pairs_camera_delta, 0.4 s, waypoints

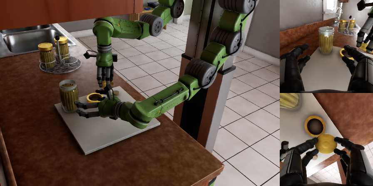R -153 -52 1130, -3 84 54, 7 -53 84, 41, tips 18 -28 146, 18 29 146, -18 29 146, -18 -31 147. L -198 32 984, -80 -16 58, 59 -41 70, 94, tips 18 55 146, 18 -55 147, -18 -55 147, -18 55 147. Base. Camera 1555, 4 -85 -53

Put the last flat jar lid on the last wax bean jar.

R: position x=-63 y=-38 z=-59 rotation rx=+1.5 ry=-31.2 rz=-19.5 grip=-15 thumb thumb_x=+0 thumb_y=+7 thumb_z=-2 index index_x=+0 index_y=-12 index_z=-3 middle middle_x=+0 middle_y=-13 middle_z=-3 ring ring_x=+0 ring_y=+15 ring_z=-4 | L: position x=+0 y=+0 z=+0 grip=+1 thumb thumb_x=+0 thumb_y=+0 thumb_z=+1 index index_x=+0 index_y=+0 index_z=+0 middle middle_x=+0 middle_y=+0 middle_z=+0 ring ring_x=+0 ring_y=+0 ring_z=+1 | base forward=+0 left=+0 turn_left=+0.0
